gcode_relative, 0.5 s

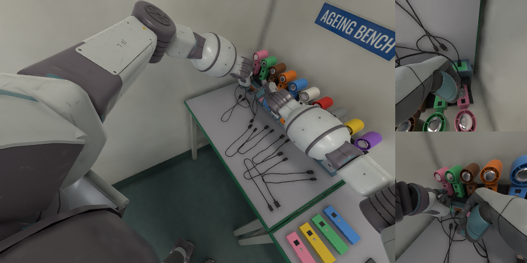R 842 160 110, 18 68 -71, 97 -25 0, 0, tips 24 49 133, 28 65 136, 9 56 78. L 987 240 134, 100 -4 -9, 9 15 98, 0, tips 21 -50 152, 24 -70 154, 9 -56 79. Base. Camera 105 40 743, 48 31 -82, 54 -84 0

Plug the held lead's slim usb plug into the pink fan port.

T1 G91 G1 X0.0 Y0.0 Z0.0 A0.0 B0.0 C0.0 S0.2
T2 G91 G1 X-8.7 Y5.7 Z-0.3 A0.0 B0.0 C0.0 S0.5
M100 (base) 0.2 -0.1 -0.1
